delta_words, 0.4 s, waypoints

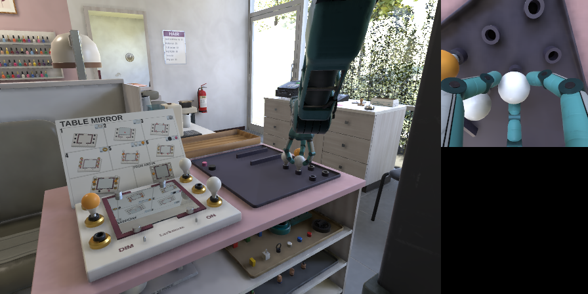R 310 364 945, 0 100 0, -47 0 -88, 39, tips 0 -29 152, 23 14 152, -23 13 152. Base. Camera 427, -1 30 95, 100 2 0

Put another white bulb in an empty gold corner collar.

R left 16 up 41 near 4 ccw 1 close 16t500511496i485491493m515491493 B500500500
